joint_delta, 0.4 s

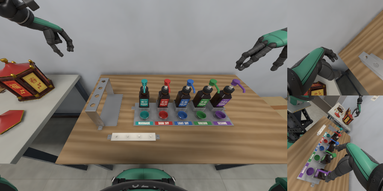R joints 117 74 -93 74 128 -102 -75, 444 -420 332, 0 0 -100, 9 100 0, 96, tips 15 -12 123, 24 106 124, 7 106 126, -10 40 66, -21 39 60. L joints 127 65 -108 83 98 -65 6, 585 366 333, 0 -1 -100, -98 21 0, 39, tips 15 -20 125, 24 -74 125, 6 -74 125, -10 -40 66, -21 -39 60. Torso joints 267. Base. Head 0 41. Camera 127 0 520, 68 0 -73, 0 -100 0

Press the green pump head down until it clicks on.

done
